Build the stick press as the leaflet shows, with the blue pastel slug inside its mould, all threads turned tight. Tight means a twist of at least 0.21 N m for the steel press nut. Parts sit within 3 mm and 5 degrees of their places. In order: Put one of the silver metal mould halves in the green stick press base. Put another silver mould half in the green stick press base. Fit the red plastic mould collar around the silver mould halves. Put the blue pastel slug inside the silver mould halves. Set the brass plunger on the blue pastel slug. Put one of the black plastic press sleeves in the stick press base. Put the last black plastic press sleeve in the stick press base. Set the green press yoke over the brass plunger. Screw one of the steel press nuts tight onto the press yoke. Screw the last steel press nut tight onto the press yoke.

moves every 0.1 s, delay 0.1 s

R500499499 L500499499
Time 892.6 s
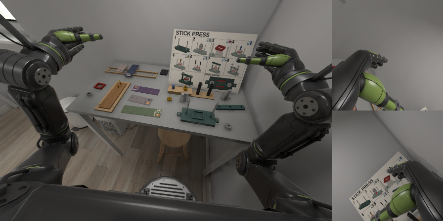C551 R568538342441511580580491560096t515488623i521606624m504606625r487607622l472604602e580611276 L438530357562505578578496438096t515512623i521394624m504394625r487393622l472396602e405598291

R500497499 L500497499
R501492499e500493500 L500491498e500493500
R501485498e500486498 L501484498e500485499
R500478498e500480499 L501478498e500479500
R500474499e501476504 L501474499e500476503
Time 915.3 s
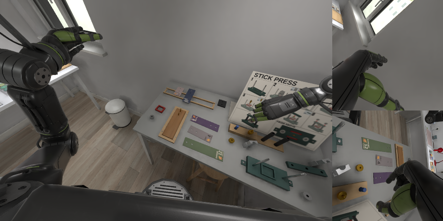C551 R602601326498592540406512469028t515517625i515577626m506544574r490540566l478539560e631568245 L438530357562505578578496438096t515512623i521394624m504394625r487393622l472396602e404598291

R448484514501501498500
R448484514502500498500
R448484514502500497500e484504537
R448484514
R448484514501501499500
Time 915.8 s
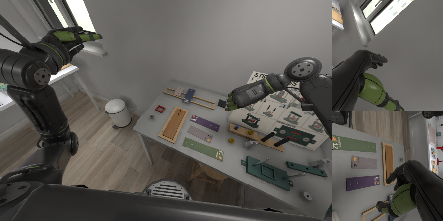C551 R574592335504591542406518470028t515517625i515577626m506544574r490540566l478539560e624573262 L438530357562505578578496438096t515512623i521394624m504394625r487393622l472396602e404598291

R450487514501501498500
R459495511
R471502507
R485503503
hold
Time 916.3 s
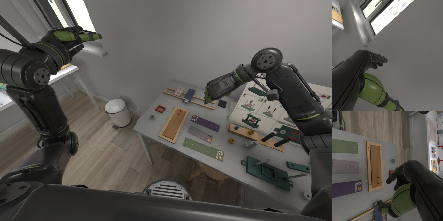C551 R552589341506591542406520471028t515517625i515577626m506544574r490540566l478539560e613574279 L438530356562505578578496438096t515512623i521394624m504394625r487393622l472396602e405598290

R501499498
hold
hold
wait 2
R501500499
hold
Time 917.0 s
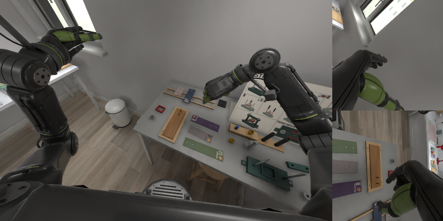C551 R552590341506590542406519471028t515517625i515577626m506544574r490540566l478539560e612574280 L438530356562505578578496438096t515512623i521394624m504394625r487393622l472396602e405598290

hold
hold
B500501497
B501505487
B501511472
B502517458
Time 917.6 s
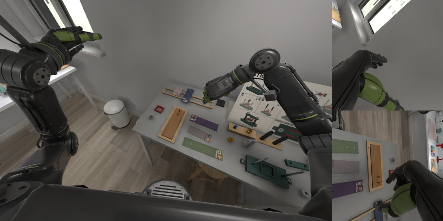C551 R552590341506590542406519471028t515517625i515577626m506544574r490540566l478539560e612574281 L438530356562505578578496438096t515512623i521394624m504394625r487393622l472396602e404598289

B503522447
B504525439
B504528432
R500499500 B504529428
B504528428
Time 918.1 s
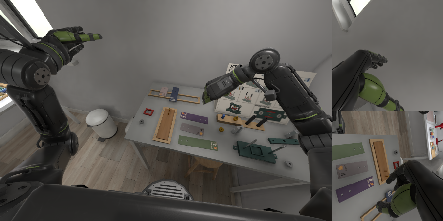C551 R552590341506590542406519471028t515517625i515577626m506544574r490540566l478539560e613574283 L438530357562505578578496438096t515512623i521394624m504394625r487393622l472396602e404598288

B504527432
B504525438
B503522446
B502517457
B502511471
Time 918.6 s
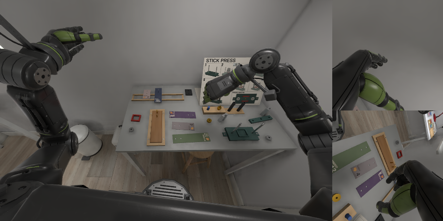C551 R552590341506590542406520471028t515517625i515577626m506544574r490540566l478539560e613574281 L438530357562505578578496438096t515512623i521394624m504394625r487393622l472396602e405598289

B501506485
hold
hold
hold
hold
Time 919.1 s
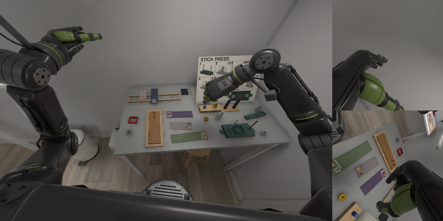C551 R552590341506590542406519471028t515517625i515577626m506544574r490540566l478539560e612574280 L438530356562505578578496438096t515512623i521394624m504394625r487393622l472396602e404598290

hold
R508497504499505500500
R518495510499512500500
R523500513498522501500
R524507514497530501500
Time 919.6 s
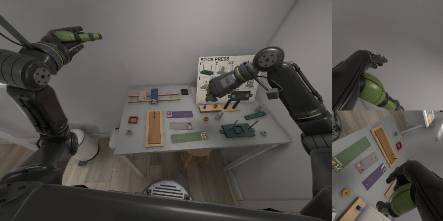C551 R558589344511591540403519483028t515517625i515577626m506544574r490540566l478539560e613573279 L438530356562505578578496438096t515512623i521394624m504394625r487393622l472396602e405598290

R521510513496534502500
R518509512497534502500
R516508511498534502500
R515508510498534503500
R515508509498533503500
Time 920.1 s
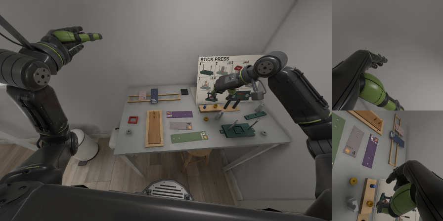C551 R569595351527594521411516543028t515517625i515577626m506544574r490540566l478539560e616574276 L438530356562505578578496438096t515512623i521394624m504394625r487393622l472396602e404598290

R515508509498534503500
R515507509499534504500
R514506509500533504500
R514506508500534504500
R513507508500534504500
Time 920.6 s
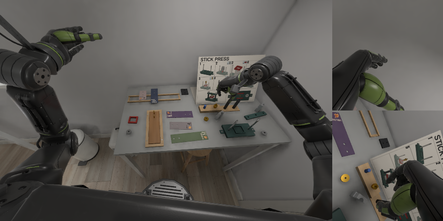C551 R577599356526596500454512588028t515517625i515577626m506544574r490540566l478539560e615576275 L438530356562505578578496438096t515512623i521394624m504394625r487393622l472396602e404598290

R514507508501534504500
R515506508502534503500
R514506507502533503500
R514507507502533503500
R515507507503534503500
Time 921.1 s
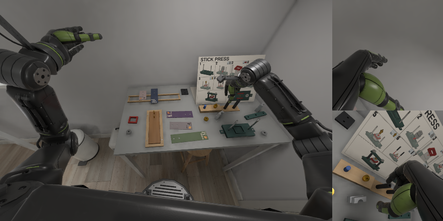C551 R585604360515598489516509598028t515517625i515577626m506544574r490540566l478539560e612579278 L438530356562505578578496438096t515512623i521394624m504394625r487393622l472396602e404598290

R515507507503534502500
R515507507503534502500e488502511
R515507507504534501500e487501512
R516507508504534501500e485502512
R516508508504533500500
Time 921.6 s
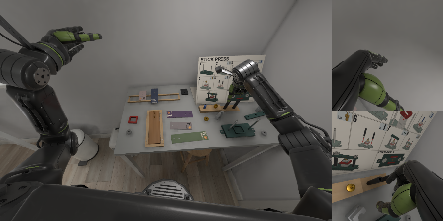C551 R593608364503599489572505569028t515517625i515577626m506544574r490540566l478539560e605581284 L438530356562505578578496438096t515512623i521394624m504394625r487393622l472396602e404598290

R517509508504533500500
R518510509504534499500
R521512510504534498500
R521514511504532498500
R519518510503525499500
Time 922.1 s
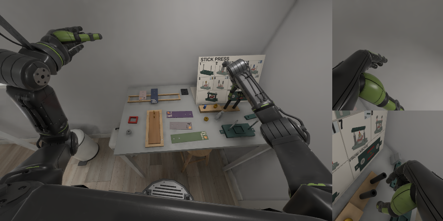C551 R604615369499600496599501512028t515517625i515577626m506544574r490540566l478539560e594581292 L438530356562505578578496438096t515512623i521394624m504394625r487393622l472396602e405598290

R515519507502516499500
R509511503502508499500
hold
hold
R502508499
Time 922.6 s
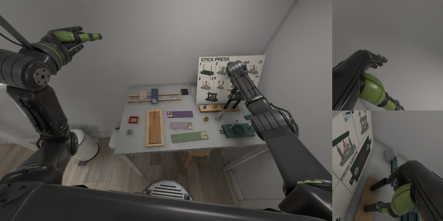C551 R609619373501600500599499490028t515516625i515575625m506544574r490540566l478539560e587578299 L438530356562505578578496438096t515512623i521394624m504394625r487393622l472396602e405598291

R502508499499498500500t500496500i501507500
R506504499499494500500t500487499i501517499
R512500499499489500500t500485499i501519499
R516500499500480500500t500487499i501516499
R519501500500472501500t500495500e531507478
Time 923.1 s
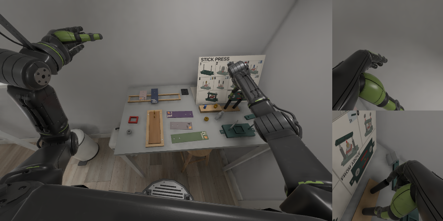C551 R612619373501600499600499502047t515504624i515588625m506544574r490540566l478539560e590578297 L439530357562505578578496438096t515512623i521394624m504394625r487393622l472396602e405598290

R515502499500469501500t500502500i500498500
R513503499500468500500t500505501i499494501
R513504500500468500500t499506501i499493501
R513504501501469500500
R513504500501475500500t500501500
